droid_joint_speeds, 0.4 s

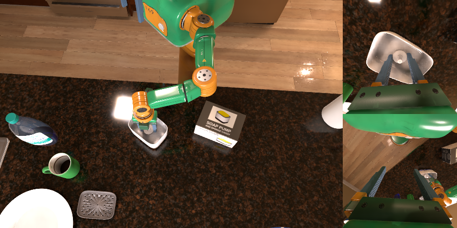R joints 143 1 -78 68 -40 115 -95, 226 10 1257, 0 0 -100, 0 100 0, 80. L joints 96 54 -104 86 -87 82 -104, 398 267 962, 1 2 -100, -71 71 1, 40. Torso joints 848. Camera 534 564 1842, -26 -30 -92, -76 65 0

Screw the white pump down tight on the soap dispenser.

[0.01, 0.01, 0.01, 0.02, 0.01, -0.01, 0.02, 0.00, 0.00, 0.01, 0.00, 0.03, -0.01, 0.00, 0.02, 0.62, 0.001]
